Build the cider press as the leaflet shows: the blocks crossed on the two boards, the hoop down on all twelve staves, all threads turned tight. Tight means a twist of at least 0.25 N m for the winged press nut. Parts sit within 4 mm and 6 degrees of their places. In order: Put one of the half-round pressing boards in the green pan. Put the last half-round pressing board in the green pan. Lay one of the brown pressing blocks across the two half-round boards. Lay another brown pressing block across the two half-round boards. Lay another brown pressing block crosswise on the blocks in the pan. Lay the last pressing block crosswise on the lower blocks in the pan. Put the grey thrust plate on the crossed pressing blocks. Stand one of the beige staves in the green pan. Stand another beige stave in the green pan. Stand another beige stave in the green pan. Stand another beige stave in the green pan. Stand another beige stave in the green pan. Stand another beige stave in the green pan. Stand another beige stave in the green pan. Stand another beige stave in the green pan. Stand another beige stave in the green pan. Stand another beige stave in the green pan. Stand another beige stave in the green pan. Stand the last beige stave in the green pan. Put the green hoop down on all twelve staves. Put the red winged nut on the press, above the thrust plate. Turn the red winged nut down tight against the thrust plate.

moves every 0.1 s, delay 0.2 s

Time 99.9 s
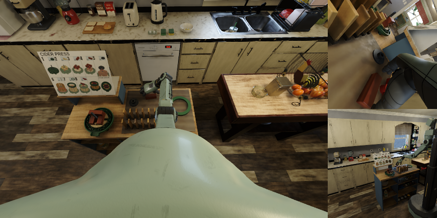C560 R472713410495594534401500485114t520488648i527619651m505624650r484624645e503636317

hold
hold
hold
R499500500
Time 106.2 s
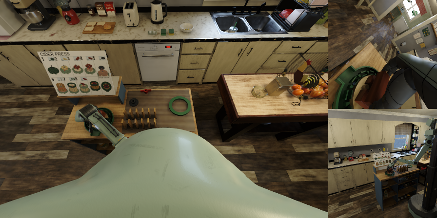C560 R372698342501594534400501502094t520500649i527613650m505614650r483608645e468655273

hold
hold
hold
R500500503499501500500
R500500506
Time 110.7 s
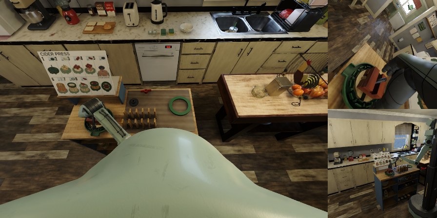C560 R389684341503596529401500511098t520499649i527616650m505617650r484616645e476658270

R552505504495511500500t500510500i500490500m500489500r500489500
R552505510495511500500t500509500i500490500m500489500r500489500
R550505519494512501500t500508500i500489500m500489500r500495500
R545505528494513501500t500507500i500496500m500495500r500495500
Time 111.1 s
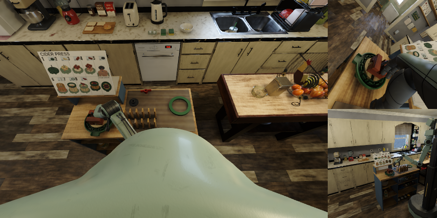C560 R412685340505597522403499526074t520510649i527603650m505603650r484602645e488663262

R537504538494514501500t500502500i500496500m500496500r500496500
R529504545495514502500t500502500i500497500
R520505550496513502500t500501499
R512505553496512502500t500512498i500492499m500495499
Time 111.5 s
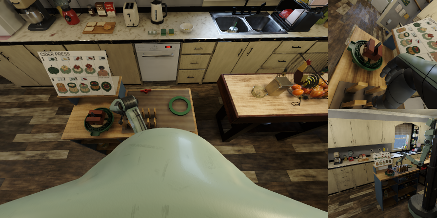C560 R431687351505599512410500543056t520519649i527595650m505594650r484594645e492663264

R505504554497510502500t500501500i500499500m500499500
R500507553498509502500
R497518547498508502500m500502500
R495530540499507501500
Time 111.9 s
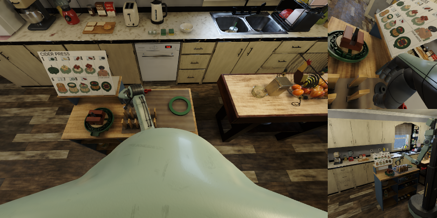C560 R437690373503600504419500559044t520525648i527588650m505590650r484592645e490658279

R494538533500505501500
R495540528500504502500
R496535520501503501500
R497528513502502501500
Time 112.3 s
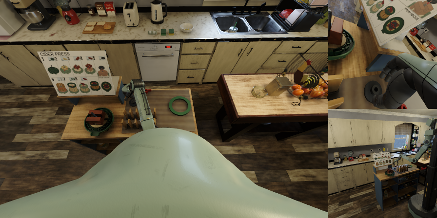C560 R435701390501600499425501566052t520520649i527591650m505591650r484592645e486652293

R498516506
hold
hold
hold
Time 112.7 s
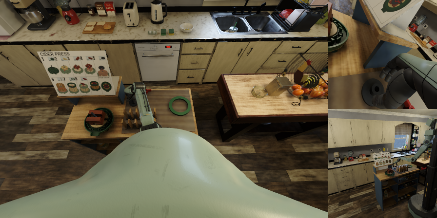C560 R434714397500600499427500569052t520520649i527591650m505592650r484592645e485649298

hold
hold
R499501501
hold
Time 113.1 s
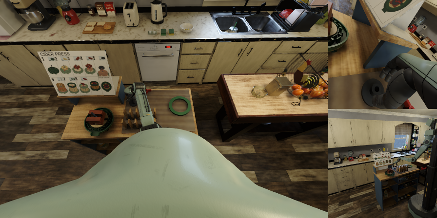C560 R434714397500600500427500569052t520520649i527591650m505592650r484592645e485649298

R499500501
hold
R500500500
hold
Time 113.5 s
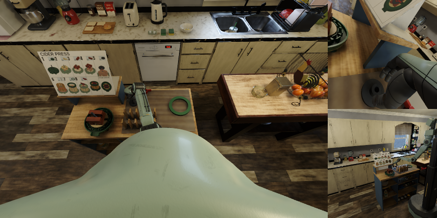C560 R434714397500600500427500569052t520520649i527591650m505592650r484592645e485649298

R500504499t500505500i500496500m500497501r500497500
R501512499t500506500i500494500m500495501r500495500
R501518499t500506500m500495500
R501518500t500504499i500497499m500499499r500496500
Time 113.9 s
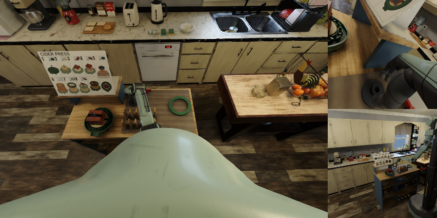C560 R433715397500600500427500569048t520522649i527589650m505590650r484591645e485649298

R500514500t500511498i500494499m500497499
R500507500t500501500i501500500m500499500
R500501500500500500500i500501500
Rt500495501
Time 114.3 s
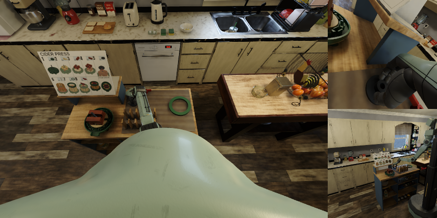C560 R434722397500600500427500569034t520531648i527583649m505586649r484586645e485648299

Ri500501500
Rt500503500i500497500m500497500r500497500
R500501500t500507500i500493500m500493500r500494500
Rt500511500i500490500m500490500r500491500
Rt500505500i500496500m500495500r500495500
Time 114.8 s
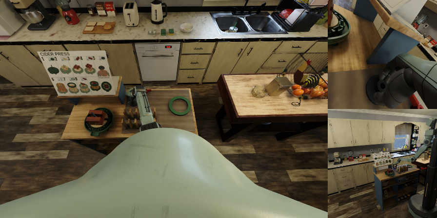C560 R434722397500600500427500569036t520529649i527583650m505584650r484585645e485648299

Rt500503499i500498499m500499499r500495500
Rt501513496i500494498m501497498
Rt502523492i500488496m501494497
Rt502525492i499486496m501493497
Rt502524492i499485496m500491497
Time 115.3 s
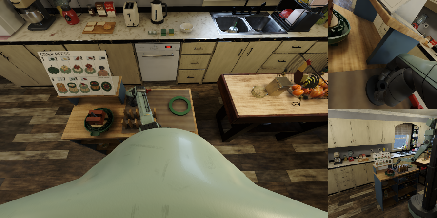C560 R434722397500600500427500569029t520533649i527580650m505581650r484577645e485648299

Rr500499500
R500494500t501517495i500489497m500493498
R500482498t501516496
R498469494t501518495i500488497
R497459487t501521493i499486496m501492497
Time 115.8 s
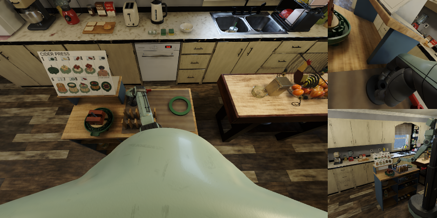C560 R434721396500600500427500569027t520534648i528580650m505581650r484575645e485648299

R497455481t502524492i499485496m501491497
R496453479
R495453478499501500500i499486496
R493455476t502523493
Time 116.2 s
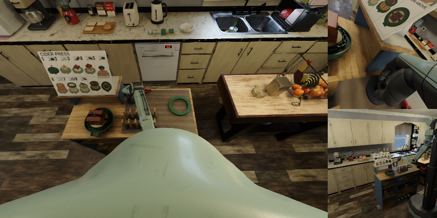C560 R433704390500600501427499569026t520535648i528579650m505581650r484575645e486652292

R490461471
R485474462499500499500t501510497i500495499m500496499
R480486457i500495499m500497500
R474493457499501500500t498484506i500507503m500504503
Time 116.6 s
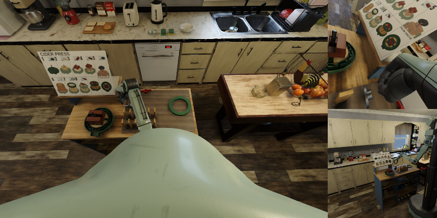C560 R429686379499600501428499570000t521554643i527568647m506572647r484575645e485655286

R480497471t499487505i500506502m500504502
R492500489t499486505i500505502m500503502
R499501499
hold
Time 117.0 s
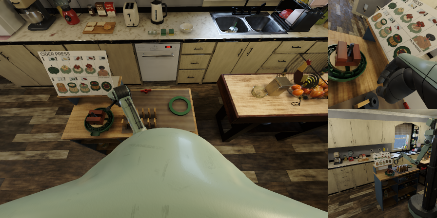C560 R421683364500600501429499570012t520543648i527573649m506574649r484575645e485659277

R500500500500500500500
R500494500501501500500t500496500i500503500m500503500r500503500
R501486501500504499500t500493500i500507500m500507500r500506500
R502486503500508499500t500490500i500510500m500510500r500509500
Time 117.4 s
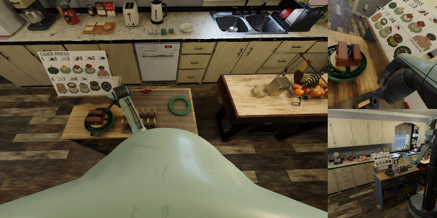C560 R421683364500600500429500571015t520539649i527574650m506574650r484575645e484659276

R502494505499513498500t500489500i500511500m500511500r500511500
R502501506499517497500t500488500i500511500m500511500r500511500
R502503507499518497500t500491500i500509500m500508500r500509500
R503504506499517497500i500505500r500505500
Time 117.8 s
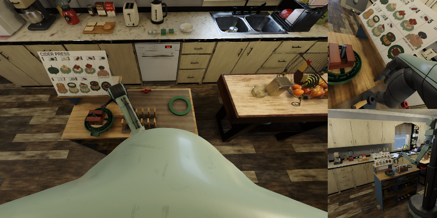C560 R421679365502600500441501581038t519528649i527585650m506585650r484586645e483658277

R503503506499517497500
R503503507499518498500
R503503507499518498500
R503504507499517497500
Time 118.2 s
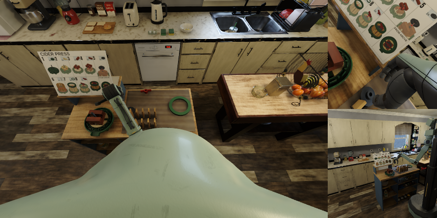C560 R423680368505600497465505594051t519521649i527591650m506591650r484592645e480657278

R503504507498517497500
R503505507498517498500
R504508506498517498500
R504509507498517498500
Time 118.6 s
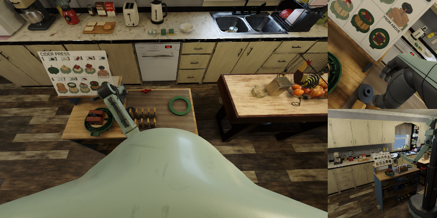C560 R425682371507599492491508599051t519521649i527591650m506591650r484592645e475655281

R504509507498517498500
R503509507498517499500
R503509506498518499500
R503509507498518499500
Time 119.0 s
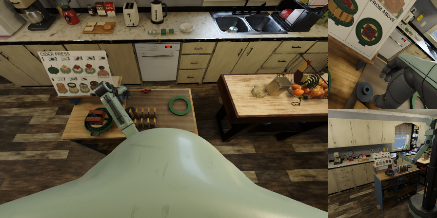C560 R426686374507599487518512598051t519521649i527591650m506591650r484592645e471652285

R504509507498517499500
R504512507498516499500
R504518506498515499500
R503527505498512499500
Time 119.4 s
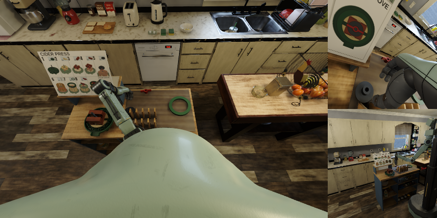C560 R427691377503598482544515589051t519521649i527591650m506591650r484592645e467648290

R502538503499509500500
R502541501499506500500
R501534501500503500500
R500521501
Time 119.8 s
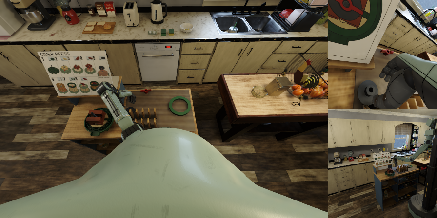C560 R429705378501598478558517580051t519521649i527591650m506591650r484592645e465645294

R500509500
hold
hold
hold
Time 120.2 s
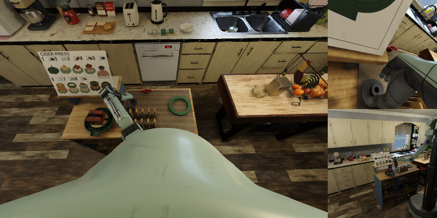C560 R429712379501598479559517579051t519521649i527591650m506591650r484592645e465644295

hold
R501500500500501500500
hold
hold
R500499500
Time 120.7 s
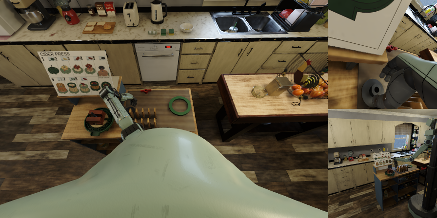C560 R429712378500598479560517578051t519521649i527591650m506591650r484592645e465644295

hold
hold
R499508498500501500500t500505500i500497500m500497500r500497500
R499517496t500506500i500496500m500495500r500495500
R499519495500501500500i500496500
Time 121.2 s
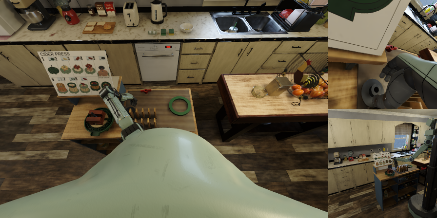C560 R429712379500598479560517578051t519521649i527591650m506591650r484592645e465644295

R500516496t500501500i500499500m499500500r500496500
R500509498t500508499i500496500m500499500
R500503499t500501500i500499500m500499500
Rt500502500i500499500m500499500
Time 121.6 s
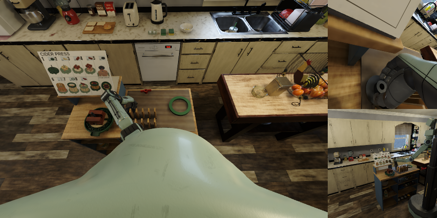C560 R429720377500598479561517577042t520526649i527588650m505588650r484587645e464644295

Rt500497500i500499500m500498500
Rt500501500r500498500
Rt500504500i500495500m500495500r500495500
R500501500t500508500i500493500m500493500r500492500
Rt500509500i500490500m500490500
Rt500501500i500501500m500501500r500497500
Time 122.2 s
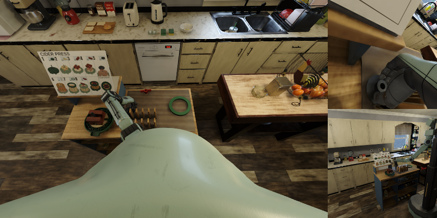C560 R428720377500598479561517577033t520531649i527583650m505583650r484583645e464644295

Rt501510497i500497499m500500499
Rt502520494i500492497m500498498
Rt502524492i500488496m500494497
Rt502521493
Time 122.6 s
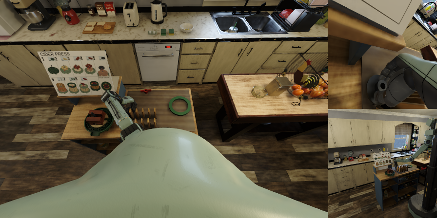C560 R428720377500598479561517577029t520533649i527581650m505582650r484578645e464644295

Rt502522493i499486496m501491497r500498500
R501498501
R501491504r500498500
R500482507
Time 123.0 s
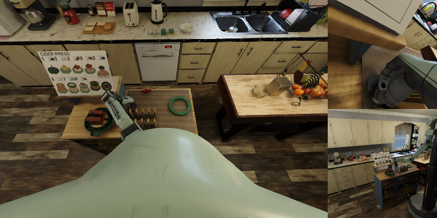C560 R428721377500598479561517577026t520536648i528580649m505582649r484578645e464644295

R499477508
R500476507
R501474504
R500470501
